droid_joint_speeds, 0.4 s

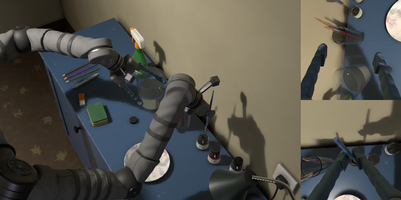R joints 46 18 -3 92 145 132 -38, 694 -370 1011, 53 -10 -84, -18 -98 0, 6. L joints 79 7 -74 87 -145 82 120, 616 -168 1033, 44 -46 -77, -76 27 -59, 100. Camera -57 -838 2131, 45 45 -77, 69 -72 -2

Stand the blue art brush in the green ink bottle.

[-0.21, -0.14, 0.15, 0.04, -0.02, -0.23, 0.01, 1.00, 0.00, 0.00, 0.00, 0.00, 0.00, 0.00, 0.00, 0.19]
